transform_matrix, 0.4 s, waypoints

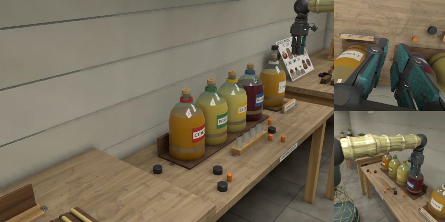R 701 -623 397, 0 0 -100, 11 99 0, 16. Base. Camera -131 1107 770, 69 -63 -36, -68 -73 -3
matrix: -0.994 0.109 0.000 0.701 0.109 0.994 0.002 -0.623 0.000 0.002 -1.000 0.397; gripper: 0.016
base: 0.000 0.000 0.000

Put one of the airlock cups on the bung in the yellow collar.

matrix: -0.994 0.110 0.001 0.701 0.110 0.994 -0.002 -0.617 -0.001 -0.002 -1.000 0.400
base: 0.000 0.000 -0.001
